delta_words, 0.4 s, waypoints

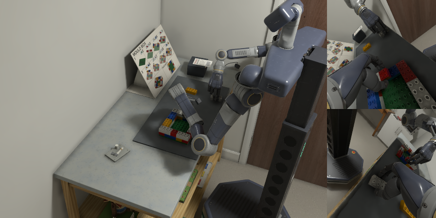R 343 1237 1708, 0 100 0, -25 0 -97, 38, tips 15 20 125, 24 74 126, 6 74 125, -10 40 66, -21 39 59. L 157 1215 1515, 0 100 0, -42 0 -91, 39, tips 15 -19 124, 24 -73 125, 7 -73 125, -10 -41 65, -21 -39 59. Base. Camera 1269, 2 62 79, 100 -3 0

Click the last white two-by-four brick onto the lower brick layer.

R down 3 away 1 close 13t500507500i500493500m500494500r500500500l500500500 L left 2 up 26 near 6 ccw 1 open 1t500500500i500500500m500500500r500500500l500500500
